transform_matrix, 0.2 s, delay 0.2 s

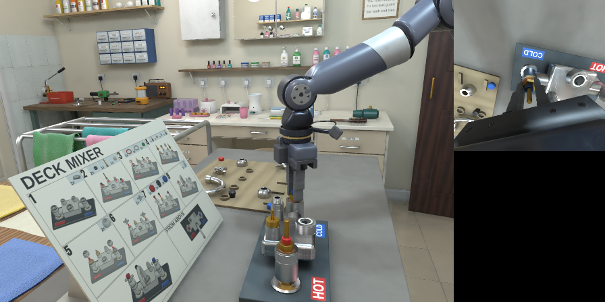R 573 211 105, 0 0 -100, -54 84 0, 23. Base. Camera 473 920 416, 33 -90 -28, -94 -33 -4
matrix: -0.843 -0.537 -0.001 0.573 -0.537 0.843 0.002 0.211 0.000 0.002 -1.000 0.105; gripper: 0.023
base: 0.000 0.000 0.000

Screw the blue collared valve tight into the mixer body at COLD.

matrix: -0.841 -0.542 -0.002 0.573 -0.542 0.841 0.001 0.211 0.001 0.002 -1.000 0.105; gripper: 0.035
